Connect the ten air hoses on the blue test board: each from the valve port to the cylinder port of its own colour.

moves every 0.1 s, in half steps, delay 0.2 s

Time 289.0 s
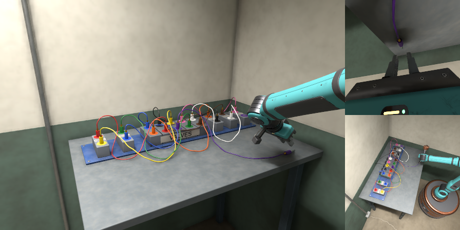C519 R615601459565568534453500588024

hold
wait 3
R499498496
hold
hold
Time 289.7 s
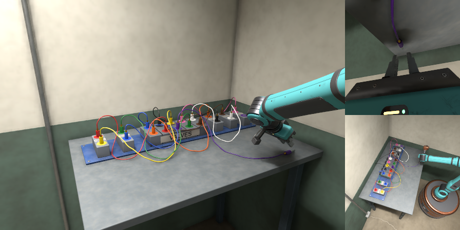C519 R615601459565568533454500589024

hold
R502506500
R504514499
R508526500
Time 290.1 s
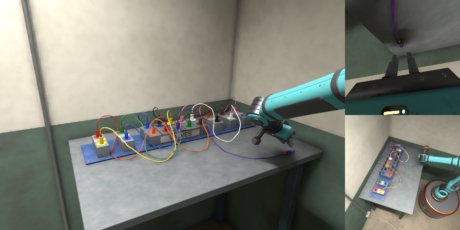C519 R615601459565568533454500589024

R511532502500500502500
R511538502
R507536503
R504530499
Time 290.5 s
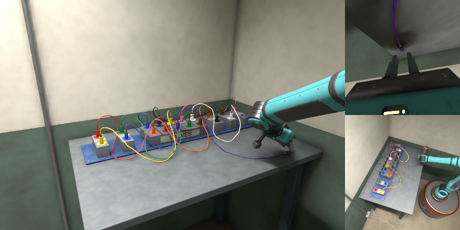C519 R617606459565568533454500589024

R502520500
R502512498
hold
hold
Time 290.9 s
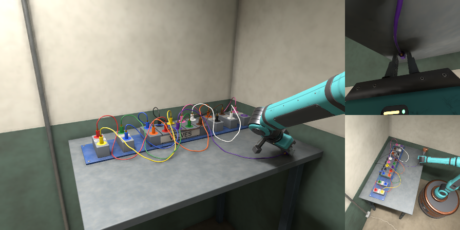C519 R617611459565569534454500589024

hold
R500498498500500500476
hold
hold
